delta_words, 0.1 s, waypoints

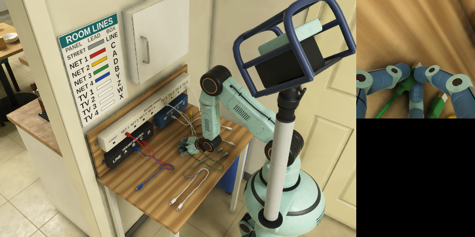R 15 1182 1159, -57 65 51, 39 -34 86, 9, tips 0 -16 146, 6 3 146, -13 8 146. Base. Camera 1200, 0 64 76, 100 1 0

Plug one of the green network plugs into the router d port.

R right 0 tipaway 0 close 9t500507498i493496496m509495496 B500500500
